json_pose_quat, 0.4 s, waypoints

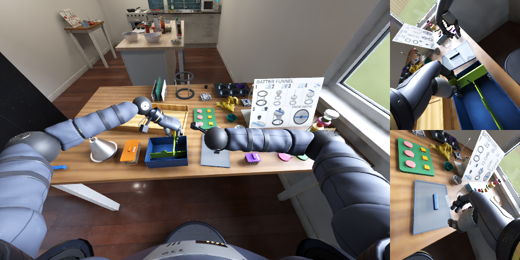R 462 -120 125, 0 0 -100, 77 -64 0, 24, tips 15 28 124, 24 66 125, 7 66 126, -10 41 66, -22 39 59. L 528 101 121, -2 -1 -100, -6 100 -1, 0, tips 16 -40 124, 24 -52 126, 7 -53 125, -10 -43 56, -22 -42 51. Base. Head 0 49. Camera 128 0 637, 66 0 -75, 0 -100 0
{"right": {"position": [0.462, -0.120, 0.125], "rotation": [0.000, 0.906, 0.423, -0.001], "gripper": 0.024, "thumb": [0.015, 0.028, 0.124], "index": [0.024, 0.066, 0.125], "middle": [0.007, 0.066, 0.126], "ring": [-0.010, 0.041, 0.066], "little": [-0.022, 0.039, 0.059]}, "left": {"position": [0.528, 0.101, 0.121], "rotation": [0.009, 0.029, -1.000, 0.005], "gripper": 0.000, "thumb": [0.016, -0.040, 0.124], "index": [0.024, -0.052, 0.126], "middle": [0.007, -0.053, 0.125], "ring": [-0.010, -0.043, 0.056], "little": [-0.022, -0.042, 0.051]}, "base": [0.000, 0.000, 0.000], "head": [-0.002, 0.849]}

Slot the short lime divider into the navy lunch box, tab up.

{"right": {"thumb": [0.015, 0.027, 0.124], "index": [0.024, 0.066, 0.126], "middle": [0.007, 0.067, 0.126]}, "left": {"position": [0.529, 0.102, 0.089], "rotation": [-0.003, 0.038, -0.999, 0.023], "thumb": [0.017, -0.053, 0.119], "index": [0.022, -0.045, 0.123], "middle": [0.006, -0.047, 0.122], "ring": [-0.010, -0.044, 0.056], "little": [-0.021, -0.041, 0.052]}}
